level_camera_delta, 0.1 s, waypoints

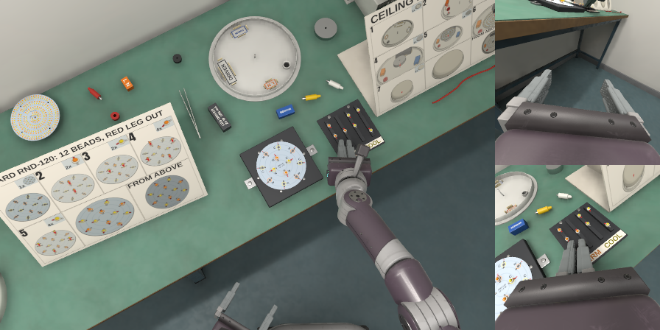R 229 1387 406, 3 62 79, 100 -1 -4, 7. L 10 1480 51, 50 26 83, 86 -2 -51, 94. Base. Camera 2218, 0 97 25, 100 0 0

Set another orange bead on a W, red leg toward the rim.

R498495500500501500501 L500500500500500500500 B500500500
